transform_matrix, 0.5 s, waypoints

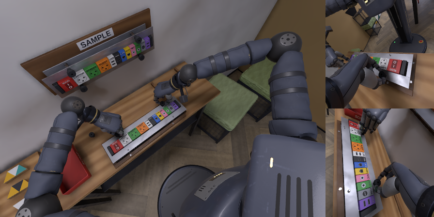R 516 -68 66, 0 0 -100, 58 82 0, 11, tips 16 29 124, 15 65 125, 6 45 62, -10 43 56, -22 42 51. L 489 191 66, 0 0 -100, 65 76 0, 12, tips 15 -28 125, 15 -64 126, 7 -45 62, -11 -43 56, -22 -42 51. Base. Camera 181 132 711, 41 -25 -88, -54 -84 -2
right matrix: -0.818 0.576 -0.003 0.516 0.576 0.818 0.001 -0.068 0.003 -0.001 -1.000 0.066; gripper: 0.011; thumb: 0.016 0.029 0.124; index: 0.015 0.065 0.125; middle: 0.006 0.045 0.062; ring: -0.010 0.043 0.056; little: -0.022 0.042 0.051
left matrix: -0.757 0.653 -0.003 0.489 0.653 0.757 -0.003 0.191 0.000 -0.004 -1.000 0.066; gripper: 0.012; thumb: 0.015 -0.028 0.125; index: 0.015 -0.064 0.126; middle: 0.007 -0.045 0.062; ring: -0.011 -0.043 0.056; little: -0.022 -0.042 0.051
base: 0.000 0.000 0.000

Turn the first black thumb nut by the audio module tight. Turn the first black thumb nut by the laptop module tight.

right matrix: -0.997 0.071 -0.003 0.517 0.071 0.997 -0.003 -0.069 0.003 -0.003 -1.000 0.066; gripper: 0.021; thumb: 0.015 0.022 0.124; index: 0.015 0.071 0.125; middle: 0.006 0.044 0.068; ring: -0.009 0.039 0.061; little: -0.021 0.040 0.057
left matrix: -0.986 0.165 0.002 0.489 0.165 0.986 0.004 0.192 -0.001 0.004 -1.000 0.065; gripper: 0.022; thumb: 0.016 -0.021 0.125; index: 0.015 -0.072 0.126; middle: 0.007 -0.045 0.070; ring: -0.009 -0.039 0.061; little: -0.021 -0.038 0.055
